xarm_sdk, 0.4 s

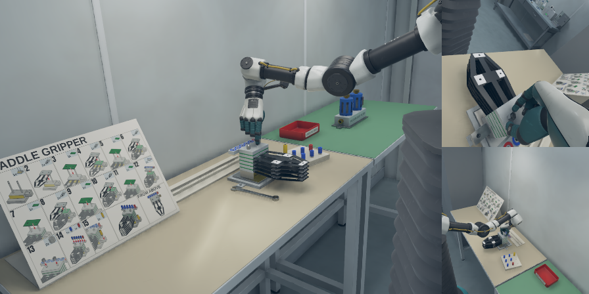R 521 -388 981, 0 0 -100, 2 100 0, 11, tips 14 29 124, 15 65 125, 7 44 74, -10 40 66, -22 39 60. Base. Camera 383 853 1394, 20 -92 -33, -98 -19 -7
arm.set_servo_cartesian([521.1, -388.0, 980.9, -179.9, -0.2, 179.0])
arm.set_gripper_position(94)
arm.move_thumb(14.4, 28.9, 123.8)
arm.move_index(14.9, 65.1, 125.2)
arm.move_middle(6.6, 43.8, 74.4)
arm.move_ring(-10.3, 39.9, 65.6)
arm.move_little(-21.7, 38.7, 59.5)
base.move(0.0, 0.0, 0.0)

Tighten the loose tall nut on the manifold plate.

arm.set_servo_cartesian([520.8, -388.0, 979.5, -179.9, -0.2, 182.5])
arm.set_gripper_position(50)
arm.move_thumb(15.4, 31.9, 123.8)
arm.move_index(15.9, 61.1, 125.2)
arm.move_middle(6.6, 44.0, 74.5)
arm.move_ring(-10.4, 39.8, 65.7)
arm.move_little(-21.4, 38.7, 59.5)
base.move(-0.1, 0.0, 0.0)
